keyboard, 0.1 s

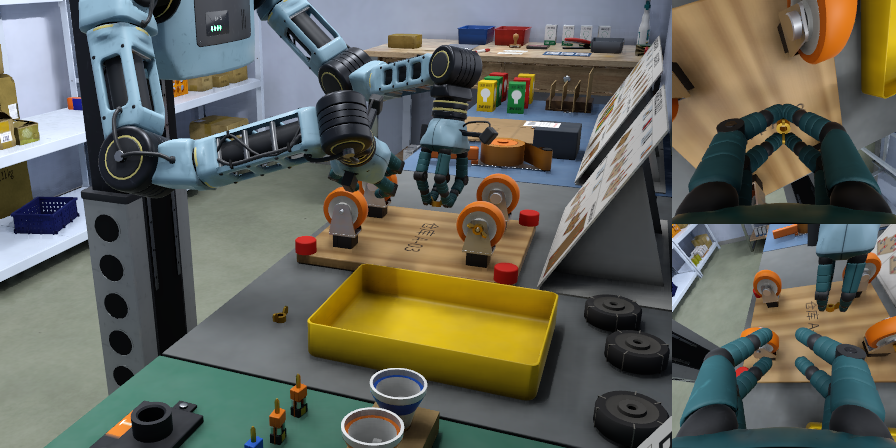R 52 316 1093, 20 56 80, 93 16 -34, 23, tips 19 -20 131, 19 20 131, -19 21 131, -19 -22 131. L 173 375 1173, -12 96 -24, -64 -26 -73, 0, tips 19 3 130, 19 -6 130, -19 -7 131, -19 7 131. Base. Camera 1316, 0 34 94, 100 1 0

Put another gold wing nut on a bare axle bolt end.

R> f1 w26 k2 x3 index 0 1 0 middle 0 2 -1 ring 0 -1 -1 L> a2 r1 w28 k6 q1 j3
